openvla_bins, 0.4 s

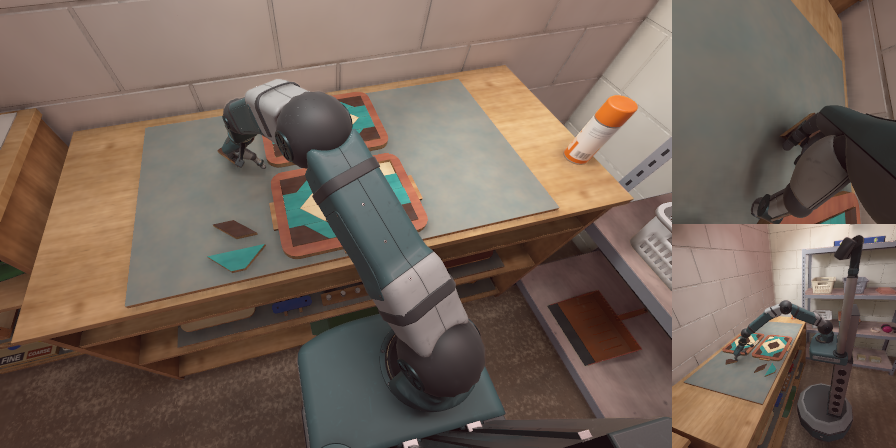R -251 -179 916, 31 34 88, -89 -22 40, 45, tips 15 5 125, 14 88 125, 6 44 74. Base. Head -13 57. Camera 712, 0 -54 -84

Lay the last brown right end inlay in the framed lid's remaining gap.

104 134 124 123 127 131 121 128 128 128 128 128 128 128 128 128 128 128 128 128 128
